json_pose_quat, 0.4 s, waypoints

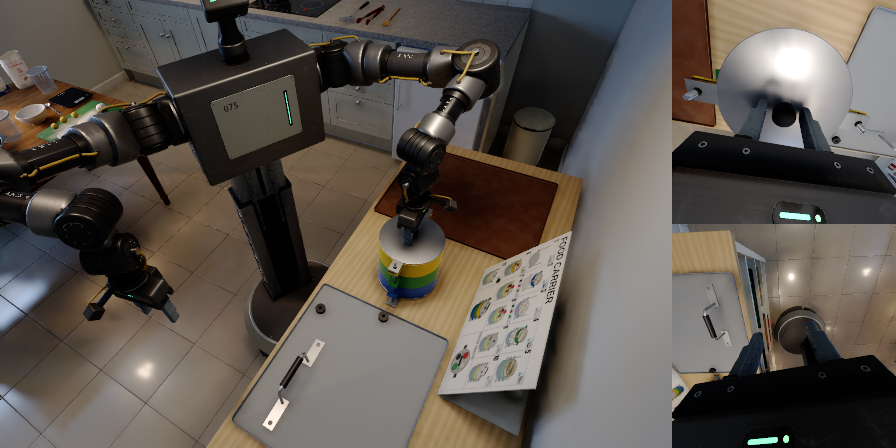R 404 -395 292, 0 0 -100, -76 -66 0, 60. L 470 243 196, 0 1 -100, 49 -87 -1, 45. Base. Camera 978 -227 1013, -60 29 -75, 50 86 -7
{"right": {"position": [0.404, -0.395, 0.292], "rotation": [0.000, 0.910, -0.415, 0.001], "gripper": 0.060}, "left": {"position": [0.470, 0.243, 0.196], "rotation": [0.004, -0.968, -0.252, -0.002], "gripper": 0.045}, "base": [0.000, 0.000, 0.000]}

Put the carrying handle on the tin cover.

{"left": {"position": [0.471, 0.243, 0.242], "rotation": [0.002, -0.968, -0.252, -0.002]}}
